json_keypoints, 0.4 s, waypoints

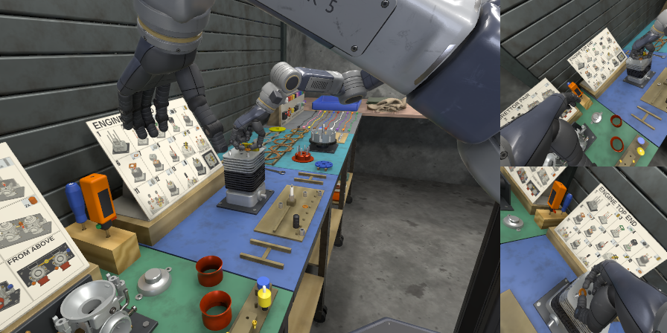R 576 6 186, 0 0 -100, 94 34 0, 5, tips 18 32 106, 18 60 108, 7 45 65, -10 42 58, -22 41 52. L 461 438 356, -6 -17 -98, -94 34 0, 96, tips 15 23 117, 21 -117 118, 4 -117 119, -13 -117 115, -28 -115 94. Base. Camera 231 735 457, 39 -84 -37, -91 -41 -4
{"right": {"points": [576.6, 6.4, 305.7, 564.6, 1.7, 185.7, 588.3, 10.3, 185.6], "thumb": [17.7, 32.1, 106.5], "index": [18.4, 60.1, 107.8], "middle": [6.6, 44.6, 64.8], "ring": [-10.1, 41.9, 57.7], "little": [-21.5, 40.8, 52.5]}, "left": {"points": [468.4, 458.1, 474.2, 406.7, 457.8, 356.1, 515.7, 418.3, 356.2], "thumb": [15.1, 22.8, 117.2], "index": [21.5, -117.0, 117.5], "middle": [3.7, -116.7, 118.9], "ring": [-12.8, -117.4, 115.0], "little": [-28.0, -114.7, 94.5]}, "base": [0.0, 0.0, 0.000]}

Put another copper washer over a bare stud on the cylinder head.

{"right": {"points": [576.2, 5.4, 302.6, 567.0, 1.7, 182.6, 585.8, 8.5, 182.6], "thumb": [17.6, 34.1, 104.7], "index": [19.2, 55.3, 105.5], "ring": [-10.5, 41.3, 58.2], "little": [-21.1, 40.8, 52.5]}, "left": {"points": [467.9, 457.7, 474.6, 406.2, 457.5, 356.5, 515.2, 417.9, 356.5], "thumb": [15.1, 23.0, 117.1], "index": [21.5, -116.9, 117.6], "middle": [3.1, -117.3, 118.5], "little": [-28.1, -115.4, 93.9]}, "base": [-0.1, 0.1, 0.000]}
